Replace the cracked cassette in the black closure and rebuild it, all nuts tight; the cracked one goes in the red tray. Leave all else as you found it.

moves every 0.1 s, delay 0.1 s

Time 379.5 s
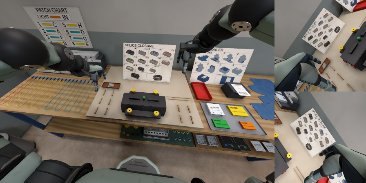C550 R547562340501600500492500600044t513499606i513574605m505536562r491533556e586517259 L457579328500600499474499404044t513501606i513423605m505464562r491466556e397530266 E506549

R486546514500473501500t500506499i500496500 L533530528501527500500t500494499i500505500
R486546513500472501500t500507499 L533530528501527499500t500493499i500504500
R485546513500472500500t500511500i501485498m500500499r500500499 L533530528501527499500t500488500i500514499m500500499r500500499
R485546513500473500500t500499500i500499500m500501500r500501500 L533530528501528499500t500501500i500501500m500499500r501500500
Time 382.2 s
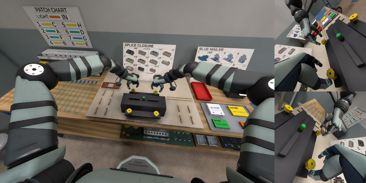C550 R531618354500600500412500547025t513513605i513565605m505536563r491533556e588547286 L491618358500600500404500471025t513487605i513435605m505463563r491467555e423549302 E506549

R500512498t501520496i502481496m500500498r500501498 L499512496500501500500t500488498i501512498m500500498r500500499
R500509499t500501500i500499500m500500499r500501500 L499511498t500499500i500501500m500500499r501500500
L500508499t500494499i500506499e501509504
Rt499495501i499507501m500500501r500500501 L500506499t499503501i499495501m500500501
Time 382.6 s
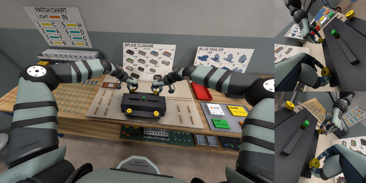C550 R531623354500600500412500547017t513518604i513560605m505536562r491534555e588550287 L491623357500600500404500471017t513481604i513441605m505463562r492467555e422552303 E506549

Ri499503500
Rt500499500 Lt500503500r499500500
Li500499500
hold
hold
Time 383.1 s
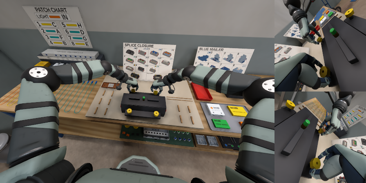C550 R531623354500600500412500547021t513516605i512563605m505536562r491534555e588550287 L491624357500600500404500471021t513484604i513438606m505463562r491467555e422553303 E506549

R501500499500502500500
R501500498500503500500
hold
hold
hold
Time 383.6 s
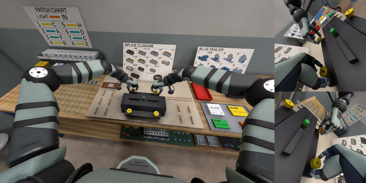C550 R531623353500600500413500549021t513516605i512563605m505536562r491534555e589550287 L491624357500600500404500471021t513484604i513438606m505463562r491467555e422553303 E506549

Rt500504500i500497500 Lt500496500i500504500
Rt500506500i500496500 Lt500495500i500506500
Ri500496500 Lt500495500i500506500
Rt500505500i500496500 Lt500496500i500506500
Rt500499500i500496500 Lt500495499i500507498
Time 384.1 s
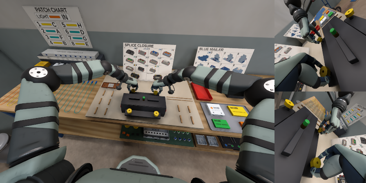C550 R531623353500600500413500549015t513521605i512559605m505536562r491534555e589550287 L491624357500600500404500471015t513480605i513443606m505463562r491467555e422553303 E506549

Rt500505499i501495499 Lt502482495i503519493m500500498r500499498
Rt502519494i503483495m500500498r500500498 Lt503470488i505529486m500500497r500500497
R500500499t503531487i504472488m500500497 Lt504467486i506532484
Rt504533485i505469486r500500498 Lt504467485m500500497r500500498
Ri504469485m500500497r500500498 Li505532484m500500497r500500498
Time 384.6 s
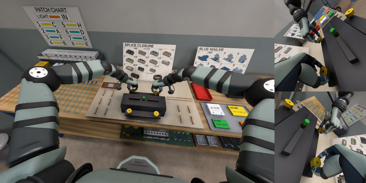C550 R531623353500600500413500550011t512523604i516557605m505536560r491534554e589550287 L491624357500600500404500471012t513478604i513445605m506463559r491466552e422553303 E506549

R499499498500494500500i502469485r500500498 L500499499500494500500r500500498
R500499499500484500500t506532485m500500497r500500498 L500499499500484500500m500500497r500500498
R500499500500478500500r500500498 L500499499500478500500
R499499499500477500500 L500499499500477500500m500500498r500499498
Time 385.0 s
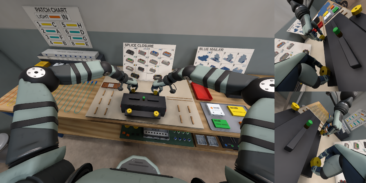C550 R531623354500600500405500533011t514523604i514557605m505536556r491534551e586550289 L491624357500600500411500454012t513478604i513445605m506463556r491466550e420552302 E506549

R499499499500480500500t503532485m500500498r500500498 L500499498500480500500m500500498r500499498
R499499498500485500500 L500499498500485500500
R499499498500489500500m500500498r500501498 L500499499500489500500
R499499498500491500500 L500499499500491500500m500499499r500499499
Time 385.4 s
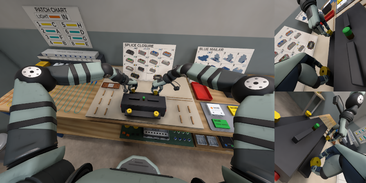C550 R531623353500600500400500510011t514523604i514557605m505536554r491535549e582551291 L491624357500600500425500434012t512478604i513445605m506463554r491465548e420551301 E506549

R499499498500491500500 L500499498501491500500
R499499499500490500500m500501499r500501499 L500499498501490500500
R499499499500490500500 L500499498500490500500
R499499498500490500500 L500499499500491500500
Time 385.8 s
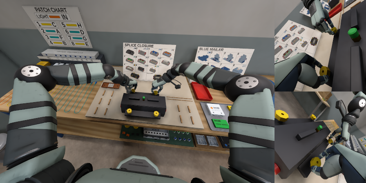C550 R531623354500600500400500496011t513523604i514557605m505537553r491536548e578552293 L491624357500600500434500424012t512478604i513444605m506462553r491464547e421550301 E506549

R499499498500493500500 L500499499500493500500
hold
R499499498500499500500
hold
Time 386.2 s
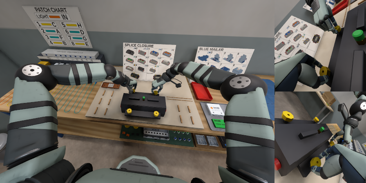C550 R531623353500600500401500489011t513523604i514557605m505537553r491536547e576552294 L491624357500600500439500421012t512478604i513445605m506462553r491464547e422549302 E506549

hold
R500498498501498500500t503527488i503474489r500500499 L499499499500498500500t505472489i504527488r500499499
R500498498501495500500t503524491i503477492 L499499499500493500500t505476492i504524491e503503502
R500498498500484500500t503521493i501480493 L499499498500476500500t504479493i502521492
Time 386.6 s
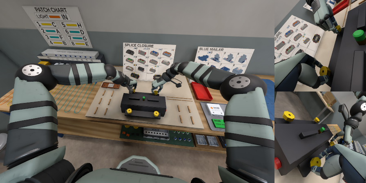C550 R531623353500600500401500487011t512523604i516557605m505537553r491536547e576552293 L491624357500600500441500419012t512478604i514444605m506462553r491464547e422549301 E506549

R500498498500473500500t504518494i499481494 L500499498499459500500t503481494i503519493
R500499498500465500500t504517495i499483495 L500499498500450500500t501483495i503518494
R500498498500463500500t503516495i502484495 L501499497500448500500t501484496i503517495
R499498498500466500500t500515496i502485496 L501500496500448500500t501484496e570491501
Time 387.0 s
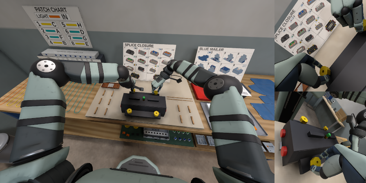C550 R531623354500600500418500443012t516523604i512558605m505537553r491536547e563559299 L491624357500600500504500400013t513479604i512444605m506462553r491463546e439546304 E506549

R499498497500473500500t499514496 L501500496500451500500t502485496i503516495e573488493
R500498496500484500500t498514496i503486496 L501499497501468501500e551493492
Rt497514496 Lt502486496i502516495
Rt498513496 Lt503487496
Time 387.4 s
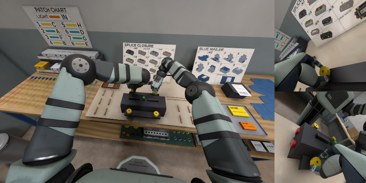C550 R530623353499600500435500424012t515523604i513558605m505537553r491536547e555566301 L491624357500600501549501413013t512478604i513443606m506462553r491463546e458542302 E506549

hold
Rt499510497i501489497 L500499498499500500500t502490498i502512497
Rt500504499i500496499 Lt500497499i501504499
R501498497t501500500i500501500 Lt499500500i500499500e504498498
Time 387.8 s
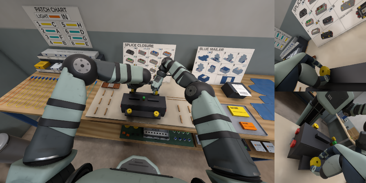C550 R531623353500600500435500424013t515522604i513558605m505537553r491536547e555566301 L491623357500600500549500413013t513479604i513443606m506462553r491463546e459542302 E506549

Rt500499500 L499499499t499500500
R500499497500501500500i500501500 L499499500500501500500t500501500e504497497
Rt500499500 Lt500501500i501500500
R500499498500501500500t500497500i500502500 L499499499500501500500t500503500i500497500
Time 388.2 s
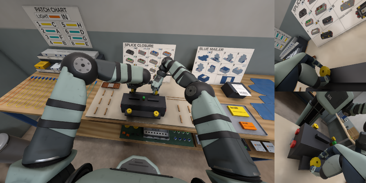C550 R531623354500600500434500425015t515521604i513560605m505537553r491536547e555566301 L491623357500600500548500412016t512480604i512441606m506462553r491463546e460541301 E506549

R500499498500503500500t500496500i500503500 L499499499500502500500t500505500i500495500m500501503r500501502
R500500497500507500500t500497500 L499499499500507500500t500503500i500497500m500501506r500501504
R500500497501521500500t499497500i500501500m500499503r500499502 L500499499500521500500m500501506r500501504
R500499498501536499500i500499500m500500505r500499504 L499499499500536500500m500500505r500501505
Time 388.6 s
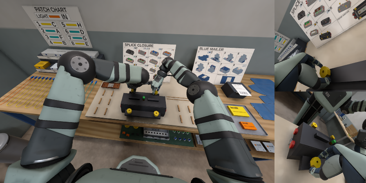C550 R531623354500600500428499430020t515518604i513563605m505537553r491536547e556565300 L491623357500600500541500409021t512484604i513437606m506463557r491464549e459540301 E506549

R501498497500546500500t498499500m500500505r500499504 L498499499501546500500m500500504r500501504
R500499497500550500500m500500505r500499505 L499498499501550500500r500501504
R500499499500552500500m500500504r500499505e548488480 L499499500500552500500
R500499499500552500500m500500503 L500499500500553500500
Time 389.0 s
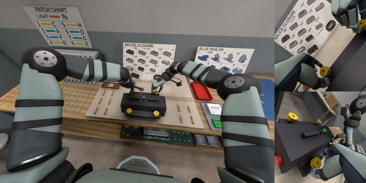C550 R531623353500600500401500490020t513516604i513562605m505537560r492534552e574552295 L491623357499600500476500403021t512484604i513437606m506464562r491466554e440537300 E506549

R501499499501551500500 L500500501500553499500
R501499499501552500500m500500501r500500501 L500499500500553499500e480518505
R500499499501552500500 L499499500500553500500
R500500499501552499500e500495498 L499500500500553500500
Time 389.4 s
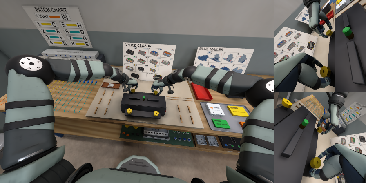C550 R531623353500600500420500561020t513516604i513562605m505537562r492534555e589550287 L491623357500600500416500446021t512484604i513437606m506464562r491466555e426542299 E506549

R500500500500552499500 L500500499500553500500
R500499500500553500500 L501500499500553500500
R500498499501553500500 L501500498500553500500
R500499499501552499500 L501500497500552500500
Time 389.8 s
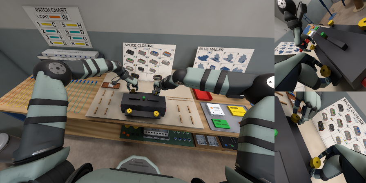C550 R531623353500600499484501599020t513516604i513562605m505537562r492534555e585546287 L491623358500600500402500520021t512484604i513437606m506464562r491466555e434548305 E506549

R499499499501552499500 L500500497500552500500
R498499499500551499500e433497513 L500500497500551501500
R499499499500541500500e439496506 L500500497500541501500
R500498499501531500500e452496501 L500499497500529501500e537539501
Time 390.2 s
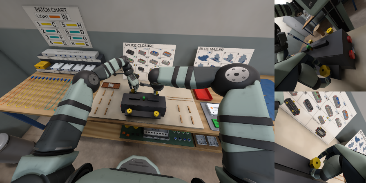C550 R531623353500600500553501585020t513516604i513562605m505537562r492534555e563543293 L491624358500600500441500581021t512484604i513437606m506464562r491466555e452562310 E506549

R500498498501523500500e463500500 L500499496500521500500
R500498498500514499500 L501498495500513500500
hold
R500500499
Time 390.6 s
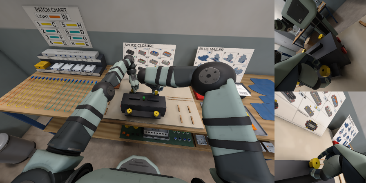C550 R531623353500600500574500567020t513516604i513562605m505537562r492534555e547542293 L491623358501600500464500593021t512484604i513437606m506464562r491466555e464575310 E506549

hold
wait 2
R500500499t500503500i500496500 Lt500497500i500505499
Rt500505500i500495500e496498498 Lt500495500i500506499
R500501498500499500500i500495500
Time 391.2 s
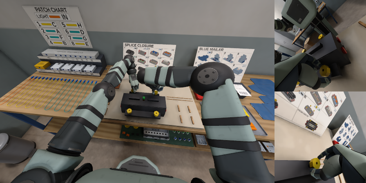C550 R531623353500600500574500567018t513518604i513560606m505537562r492534555e547542293 L491623358500600500464500593018t512483604i513439605m506464562r491466555e464576310 E506549

Rt500504500i500494500e496497498 Lt500496500i500499500
Rt500501500i500498500 L498499496500499500500t500496500i500499500
R500500499500499500500t500505499i501493498m500500499r500500499 L499499497500498500500
R499500499500497500500t500511497i501488496m500500497r500500497 L499499497500497500500t500499500i500502500
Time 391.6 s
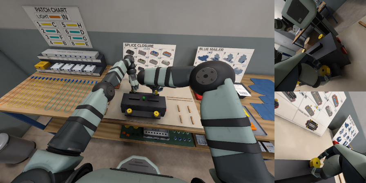C550 R531623353500600500573500568015t513520605i513558606m505537562r492534555e545541292 L491623358500600500463500593014t512478604i513439605m506464562r491466555e464575310 E506549

R500500498500494501500t501514496i502485495 L499499496500495500500t501495499i501508499m500500499r500500499
R500499498500485501500i502486496m500500497 L499499497500485500500t501490497i502513497m500500497r500500498
R500499499500475500500t500513497i502485496m500500497r500500498 L499499497500474500500t502488496i502514496
R500499499500467500500r500500498 L499498497500466500500t501487496i501514496m500500497r500500498
